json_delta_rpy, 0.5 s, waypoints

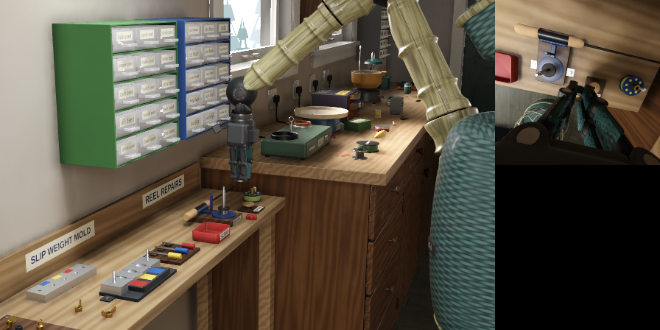R 648 -457 126, 1 0 -100, -38 -92 0, 13. Camera 535 1450 606, 5 -97 -23, -100 -5 1

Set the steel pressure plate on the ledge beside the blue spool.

{"arm": {"position": {"x": -60.6, "y": -90.5, "z": -54.8}, "rotation": {"roll": -0.5, "pitch": 0.3, "yaw": -7.4}, "grip": 0.00}}
